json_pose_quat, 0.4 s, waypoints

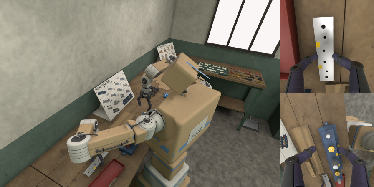R 304 -3 199, 0 0 -100, -100 -8 0, 62, tips 0 -39 146, 0 39 146. L 259 441 14, 0 0 -100, 94 35 0, 36, tips 0 21 144, 0 -32 145. Base. Camera -327 708 938, 58 -61 -55, -69 -72 7
{"right": {"position": [0.304, -0.003, 0.199], "rotation": [0.001, -0.733, 0.680, 0.000], "gripper": 0.062, "thumb": [0.000, -0.039, 0.146], "index": [0.000, 0.039, 0.146]}, "left": {"position": [0.259, 0.441, 0.014], "rotation": [0.002, -0.570, -0.821, 0.000], "gripper": 0.036, "thumb": [0.000, 0.021, 0.144], "index": [0.000, -0.032, 0.145]}, "base": [0.000, 0.000, 0.000]}

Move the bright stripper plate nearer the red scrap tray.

{"right": {"index": [0.000, 0.039, 0.147]}, "left": {"position": [0.260, 0.441, 0.015], "thumb": [0.000, 0.024, 0.144], "index": [0.000, -0.034, 0.145]}}
